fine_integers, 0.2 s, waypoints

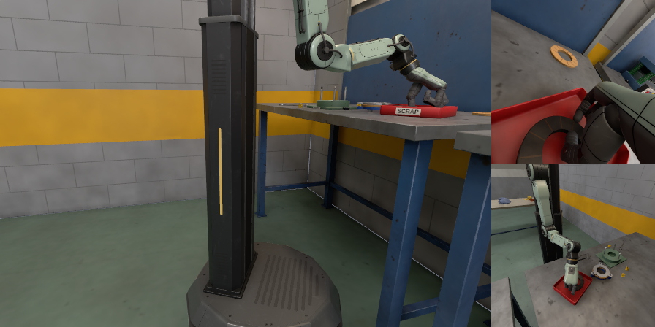R 538 250 868, 2 -1 -100, 99 -11 3, 9, tips 23 37 129, 23 77 130, 8 54 75, -13 51 67. Base. Camera 151 -890 942, -24 94 -26, 97 25 1
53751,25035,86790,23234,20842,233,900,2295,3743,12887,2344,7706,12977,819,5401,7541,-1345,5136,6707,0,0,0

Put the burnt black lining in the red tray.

53744,25046,86271,23238,20845,221,0,2343,4883,12289,2541,6540,12455,819,5361,7612,-1343,5140,6699,3,0,-2
